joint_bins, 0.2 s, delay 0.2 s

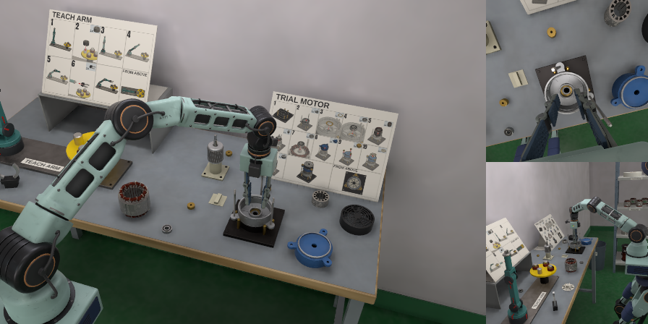R joints 15 58 -39 63 34 70 -52, 561 -356 107, 0 -1 -100, 1 -100 1, 37. Torso joints 384. Base. Camera -420 -580 1057, 75 21 -63, 29 -96 3

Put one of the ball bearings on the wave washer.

128 120 127 122 123 141 132 68 128 128 128 128
